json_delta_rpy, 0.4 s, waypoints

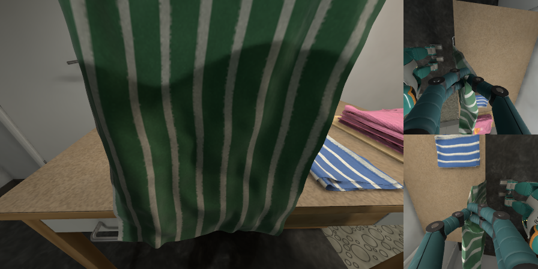R 378 -148 1191, 20 -1 -98, -98 0 -20, 0, tips 0 -9 145, 12 2 146, -12 5 146. L 379 144 1213, 19 0 -98, 98 -1 19, 0, tips 0 -1 144, 12 -10 148, -12 -16 145. Base. Head 0 32. Camera 198 0 1066, 85 0 -52, 0 -100 0

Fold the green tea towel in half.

{"right": {"position": {"x": 50.5, "y": -1.1, "z": -11.0}, "rotation": {"roll": 0.1, "pitch": -0.5, "yaw": 0.0}, "thumb": {"thumb_x": 0.0, "thumb_y": 15.9, "thumb_z": -8.1}, "index": {"index_x": 0.0, "index_y": -11.2, "index_z": -5.7}, "middle": {"middle_x": 0.0, "middle_y": -12.2, "middle_z": -5.7}}, "left": {"position": {"x": 53.1, "y": -1.1, "z": -10.7}, "rotation": {"roll": 0.0, "pitch": -0.5, "yaw": 0.0}, "thumb": {"thumb_x": 0.0, "thumb_y": -15.2, "thumb_z": -9.2}, "index": {"index_x": 0.0, "index_y": 17.6, "index_z": -7.9}, "middle": {"middle_x": 0.0, "middle_y": 6.2, "middle_z": -2.2}}, "base": {"forward": -0.2, "left": 0.5, "turn_left": 0.0}}
